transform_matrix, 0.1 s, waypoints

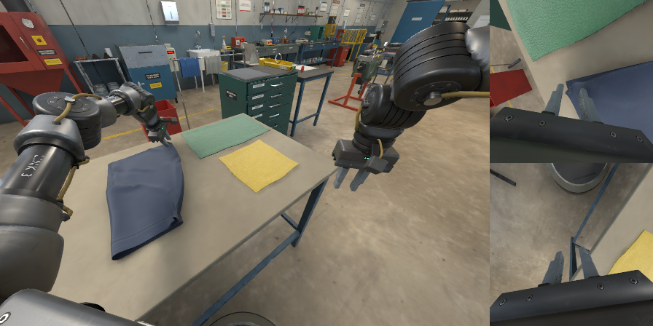R 476 -182 972, 0 0 -100, 1 100 0, 30. L 733 540 850, 40 8 -91, -90 -18 -41, 30. Base. Head 12 40. Camera 133 18 1292, 75 16 -64, 21 -98 0
right matrix: -1.000 0.009 0.003 0.476 0.009 1.000 0.000 -0.182 -0.003 0.000 -1.000 0.972; gripper: 0.030
left matrix: 0.195 -0.895 0.401 0.733 -0.981 -0.179 0.078 0.540 0.002 -0.408 -0.913 0.850; gripper: 0.030
base: 0.000 0.000 0.000
head: 0.209 0.698

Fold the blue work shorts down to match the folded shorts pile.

right matrix: -1.000 0.027 0.002 0.476 0.027 1.000 0.005 -0.182 -0.002 0.005 -1.000 0.972
left matrix: 0.197 -0.897 0.395 0.739 -0.980 -0.181 0.077 0.541 0.003 -0.403 -0.915 0.850
base: 0.000 0.000 0.001
head: 0.211 0.698
